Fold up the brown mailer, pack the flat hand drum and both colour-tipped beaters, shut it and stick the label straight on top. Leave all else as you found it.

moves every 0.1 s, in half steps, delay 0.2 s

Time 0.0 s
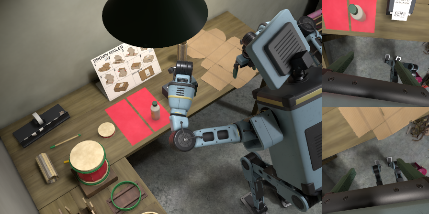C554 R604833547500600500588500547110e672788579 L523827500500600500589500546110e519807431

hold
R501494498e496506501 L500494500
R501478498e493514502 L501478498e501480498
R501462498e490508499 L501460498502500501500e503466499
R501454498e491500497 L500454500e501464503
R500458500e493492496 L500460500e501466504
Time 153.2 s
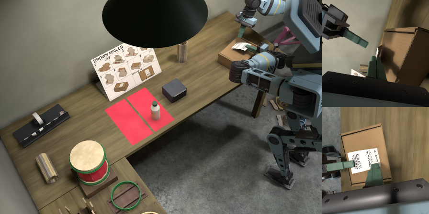C554 R611850632477593472424500565000e695823653 L620855617430516569511599489000e595825542

R492534491
R498530499
R500528500 L500500500
R500516500
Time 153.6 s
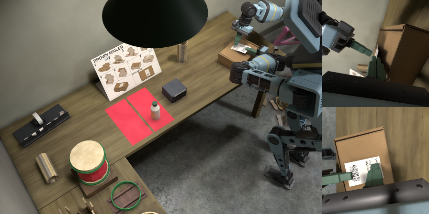C554 R607859627476593472424500565000e693828650 L621859617430516569511599489000e596827542

R500506500
hold
hold
L501498498500500500512
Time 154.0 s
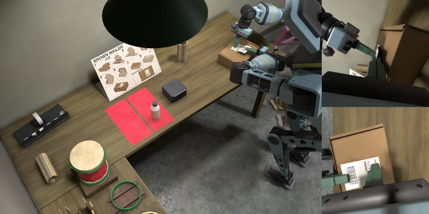C554 R606862627476593472424500565000e693829650 L621859617430516570511599489000e596827542

L501496498
L500494500
L501494498
L512498489
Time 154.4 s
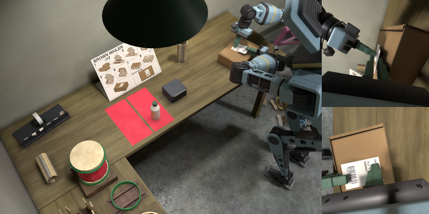C554 R606862627476593472424499565000e693829650 L621859617430516570511599489012e596827542

L527500477
L532500473
R502502501 L526498473500500500540
R503490499 L498490461500500500540e485492488
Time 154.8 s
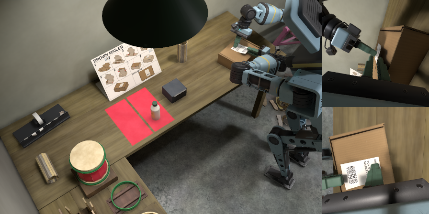C554 R606862627476593472424500565000e693829650 L624858614430516570511599489012e596828542

R509478492 L469480447499498502540
R524480481e517492512 L456476443499498502527e452490448
R536494470 L454478442500500500500e452498437
R527508477 L454480442
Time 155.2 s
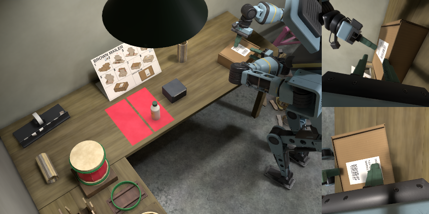C554 R607860626476593472424500565000e693829650 L624856606430515569511599489047e593827539

R514518490498500499500 L456474443
R503520497 L456474443
R500520500 L454474442
R500512500 L454474442e465464431
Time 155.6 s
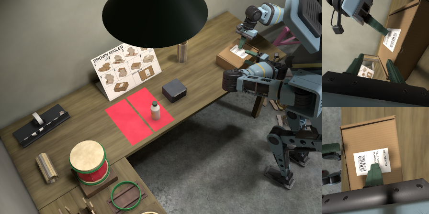C554 R613861621476593472424500565000e698830652 L614850593430516570511599489060e583824526

R500508500 L459476448
R503494499 L475488468
R506478494
R521478482
